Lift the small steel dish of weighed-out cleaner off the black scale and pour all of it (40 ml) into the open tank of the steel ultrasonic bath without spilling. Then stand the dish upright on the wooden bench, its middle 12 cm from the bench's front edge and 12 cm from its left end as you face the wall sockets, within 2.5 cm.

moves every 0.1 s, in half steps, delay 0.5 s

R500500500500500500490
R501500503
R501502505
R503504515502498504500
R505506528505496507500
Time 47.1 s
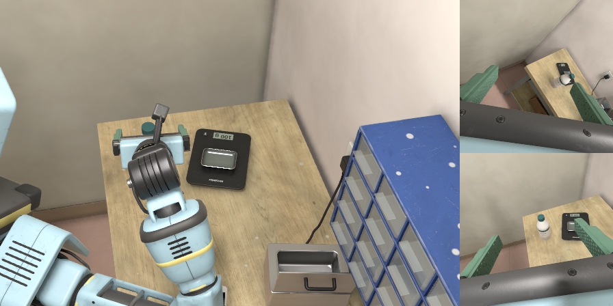C548 R473712446487546588599501515110e502750358 L329714513565551556576461448110e233729461

R512514548509492512500
R518522568513490517500
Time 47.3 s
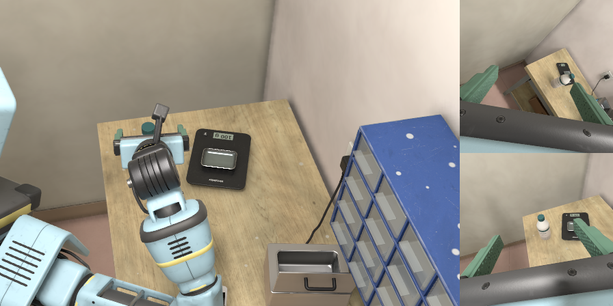C548 R473712446487546588599501515100e502749358 L329714513565551556576461448110e233729461

R523532585519490523500
R527540594525488526500
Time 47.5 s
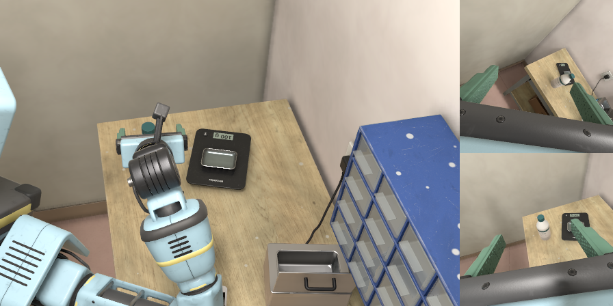C548 R473712448486545588599501515100e502750358 L329714513565551556576461448110e233729461

R529550590528488528500
R531560582530492531500
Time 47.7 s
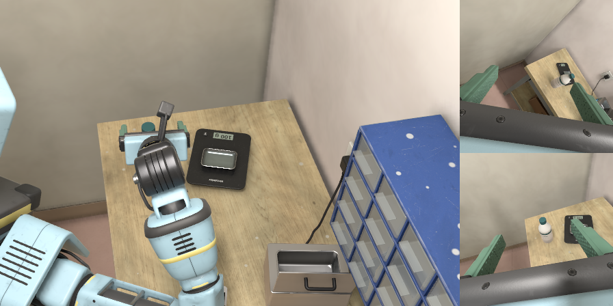C548 R475713453481541589598505518100e503751358 L329714513565551556576461448110e233729461

R531568571532498532500e496568514
R531574562534502533500e491592520
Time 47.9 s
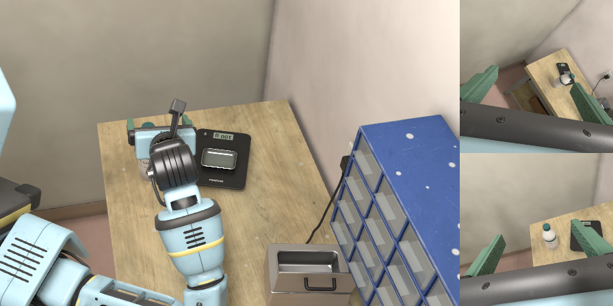C548 R477716460477536590597510521100e503753359 L329714513565551556576461448110e233729461

R525578565528508535500e489594528
R514576575521516535500e489574542
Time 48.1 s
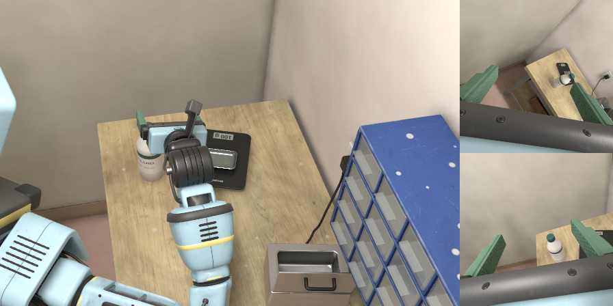C548 R481722472468521592594519528100e503758361 L329714513565551556576461448110e233729461

R509568572513518530500e496544539
R507550552504516521500e504506525
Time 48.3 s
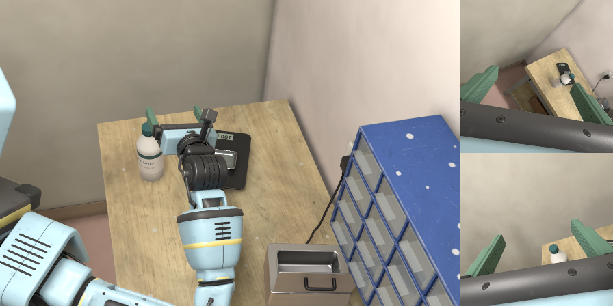C548 R483728479465510593592525531100e503761361 L329714513565551556576461448110e233729461

R506542538501514519500e511476513
R508542534499514518500
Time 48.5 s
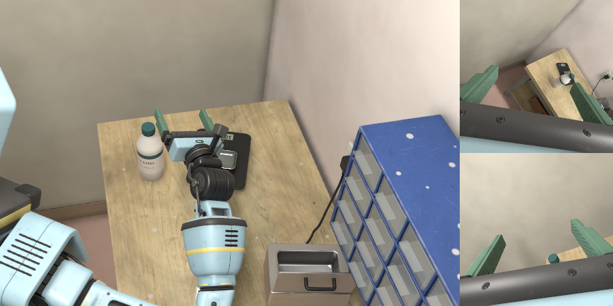C548 R487737485467494594588532533100e502771363 L329714513565551556576461448110e233729461

R518552538495514518500
R521558540489514519500e509482528
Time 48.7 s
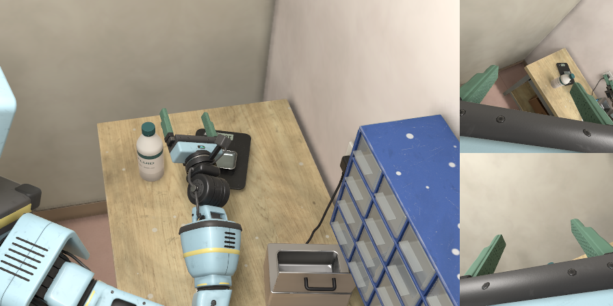C548 R489747496476483596585543529100e501782370 L329714513565551556576461448110e233729461

R525566544482512520500e508484534
R530568547475512520500e510474538
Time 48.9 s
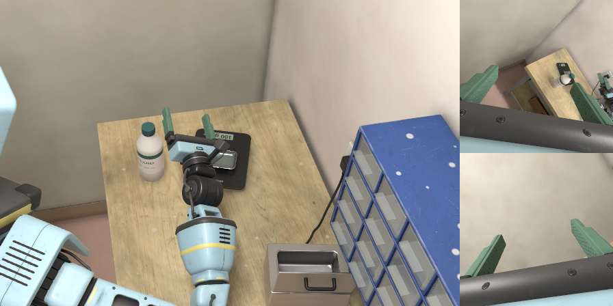C548 R489752500482481597584549525100e502780372 L329714513565551556576461448110e233729461

R531564546472512521500e511466541
R528562544468510519500e509464540
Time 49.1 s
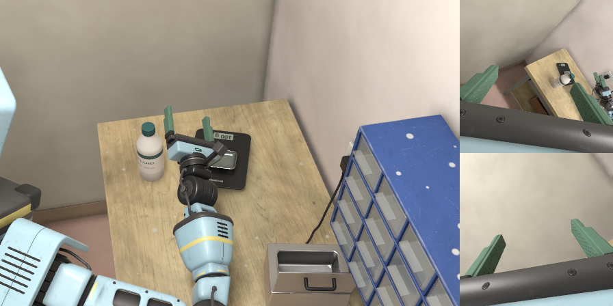C548 R491756503488481597582553521100e503777373 L329714513565551556576461448110e233729461

R524556542468512516500e507460543
R520558541464514514500e505456551
